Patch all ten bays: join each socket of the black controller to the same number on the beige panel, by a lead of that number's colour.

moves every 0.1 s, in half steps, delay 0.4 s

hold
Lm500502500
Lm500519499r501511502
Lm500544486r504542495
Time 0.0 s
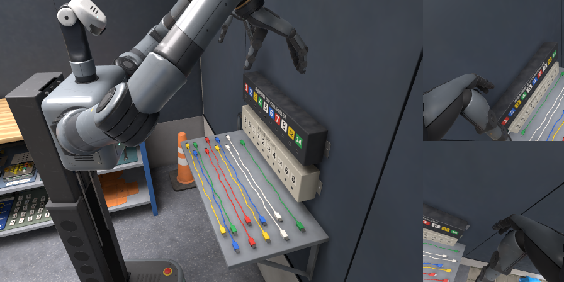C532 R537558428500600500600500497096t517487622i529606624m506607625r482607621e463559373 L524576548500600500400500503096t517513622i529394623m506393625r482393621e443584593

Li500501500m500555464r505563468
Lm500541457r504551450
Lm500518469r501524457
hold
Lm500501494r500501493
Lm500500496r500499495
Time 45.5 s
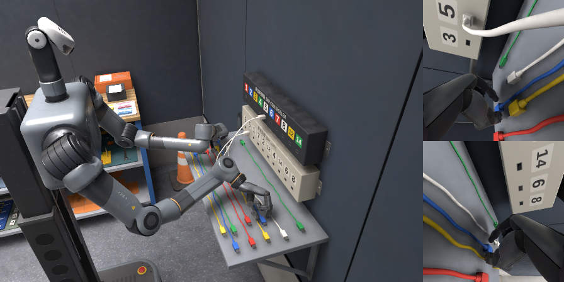C532 R541707449514578439598481499011t517527623i525565625m506544575r487540566e444673417 L504706578483579559416520450010t517473624i525435625m506456575r487460566e402675544

R502504498t501502500i500498500 Lt500497500i500502500
Rt501504500i500496500 L498500500t500495500i500504500
Ri500496500
Rt501504500i500496500 Lt500496500i500504500
Rt501504500i500496500 Lt500496500i500504500
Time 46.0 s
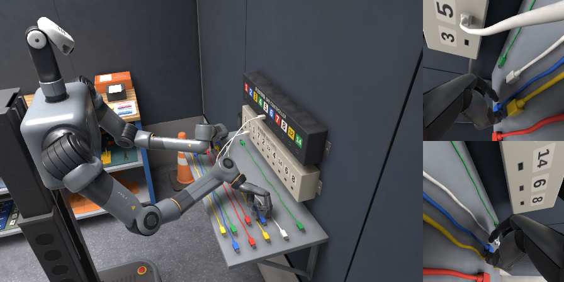C532 R541707449514578439598481499010t516528623i525565625m506544575r487540566e444673418 L504706578484579559416520450010t517473624i525435625m506456575r487460566e402675544

Ri500495500 Lt501497499i500503499
Ri500496499 Lt501492497i499507497m500500497r500500498
R500498498t502510498i499490497m500500497r500500498 L500496498500502500500t502487495i499512495r500500497
R494476500500498500500t503516495i499485494r500500497 L498472494500504500500t502486496i499513495m500500497r500500497
R486450503500492500500t503516495i499484494m500500497 L499442488500508500500i499513495m500500497r500500497
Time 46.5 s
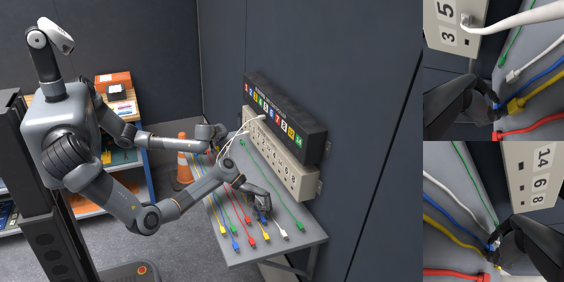C532 R541707449514578439598481498004t516531623i525560625m506544575r487540566e444672418 L504706578484579559416520450004t516468624i525439625m506456575r487460566e402675544

R468442507502476498500t503516495m500500497r500500497 L497410478498520500500m500500497r500500497e489498516
R454448508502458498500m500500497r500500497 L498390466498532498500m500500497r500500497e483498523
R452456508502452500500m500500497 L498382456498542498500m500500497r500500497
R459458510502450500500m500500497r500500497 L502384448498546498500
R471460513504450500500e475496431 L511396436498548498500m500500497r500499497
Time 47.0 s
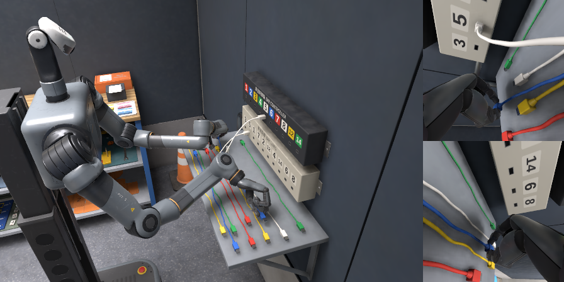C532 R539700449517578440598481503002t515533623i525559625m506544572r487540563e443673416 L504698576487579560413519455001t516466623i525440624m506456571r487460563e401675544

R479458515504452500500m500500497r500501497 L520410423498550498500
R485454515504452500500 L526424411498550498500m500500497
R489452516504450498500m500500497 L529432401498550498500m500499498r500499499
R493454516504450498500m500501498r500501499 L531440397498550498500
R501456516502450500500 L533446395496550498500
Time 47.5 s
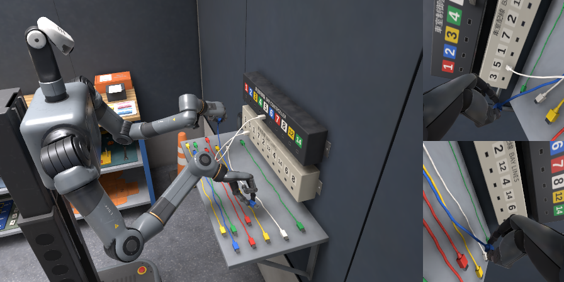C532 R529689453542580456587480546002t515533623i525558625m506544567r487540559e433676398 L506668561514580558403521493001t516466623i525440624m506456566r487459558e399674549

R515464521502450500500 L535448396496550500500
R527472523504450500500 L535448398496550500500
R537488522504452500500 L537448398496550498500
R545500518504452500500 L539448398496548498500
R553512516504450500500 L553458404496546498500
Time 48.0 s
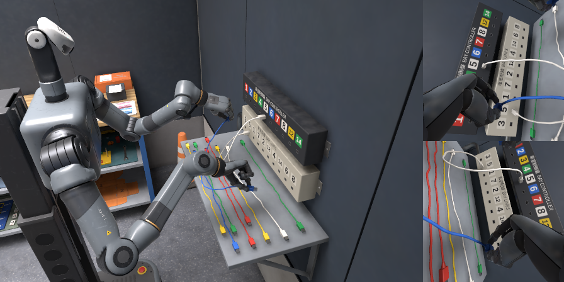C532 R528676458557580481556478580002t515533623i525558625m506545564r487542557e433669382 L515650534540580544411523538002t516466623i525440624m506455564r487458557e408670549

R561518513504452500500 L568472417498540498500
R568524511504468500500 L574494451498526498500
R565524513504486500500 L571514485498514500500
R547522514502494502500 L550520506498506500500
R528512509 L528514511
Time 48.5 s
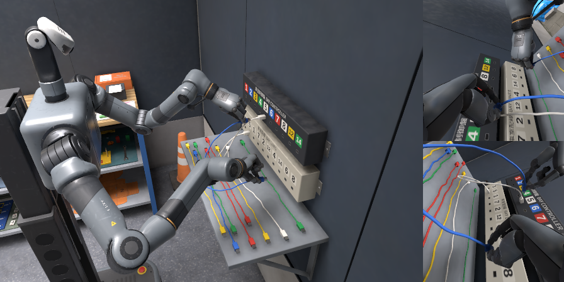C532 R539676465559580511515476596002t515533623i525558625m506545564r487542557e446653373 L527637506556580521437525573002t516466623i525440624m506455564r487458557e423660546

R510504502 L512508507
hold
R500500498
hold
Lt504488496r500499500
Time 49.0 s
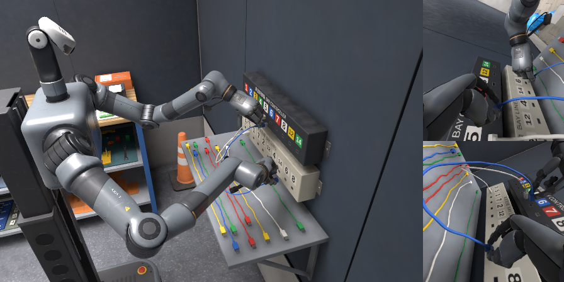C532 R551681468557580519504474597002t515533623i525558625m506545564r487542557e457645378 L541640502558580515444526579002t516466623i525440624m506455564r487458557e431653543

hold
R504500500498500498500 L502498504
R512500499494498494500 L508496508502500502500
R516500501494498492500 L512496511
R514500503 L514500509
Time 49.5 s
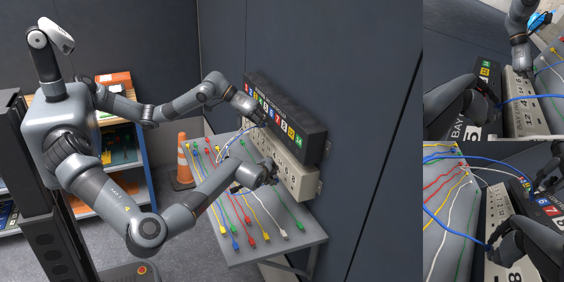C532 R552681468557580519504474597002t515533623i525558625m506545564r487542557e457645379 L541640502559580515444526579002t516466623i525440624m506455564r486457557e431653543

R510500502 L512502507500498500500
R510500502 L508498502
R508500500 L504498502
R506500496 L502500508
R504500498 L504502506
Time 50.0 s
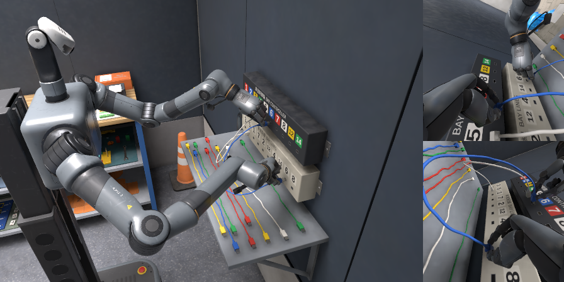C532 R555681468560578517502477597002t515533623i525558625m506545564r487542557e458644380 L544640504558580516444525579002t516466623i525440624m506455564r486457557e433651543

R502500508 L506502496
L508502492
R504502502 L506502500
R506502498 L504502506
hold
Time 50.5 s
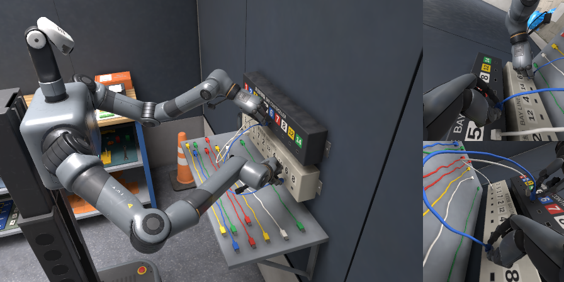C532 R556681468560578517502477597002t514533623i524558625m506545564r487542557e459644381 L544640504558580516443525579002t517466623i525440624m506455564r486457557e433650543

hold
hold
hold
hold
L504504504
